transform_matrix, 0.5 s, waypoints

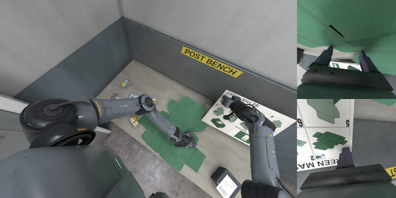R 794 -89 239, 61 44 -65, -58 81 0, 0. L 488 -168 21, 60 -38 -70, 54 84 0, 80. Base. Camera 200 44 868, 26 30 -92, 76 -65 0
right matrix: -0.532 -0.582 0.615 0.794 -0.380 0.813 0.441 -0.089 -0.757 0.002 -0.654 0.239; gripper: 0.000
left matrix: -0.590 0.538 0.602 0.488 0.378 0.843 -0.383 -0.168 -0.714 0.002 -0.701 0.021; gripper: 0.080
base: 0.000 0.000 0.000

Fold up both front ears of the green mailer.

right matrix: -0.520 -0.581 0.626 0.756 -0.373 0.814 0.446 -0.097 -0.769 -0.001 -0.639 0.198; gripper: 0.005
left matrix: -0.615 0.560 0.555 0.472 0.412 0.829 -0.378 -0.161 -0.672 -0.004 -0.741 -0.003
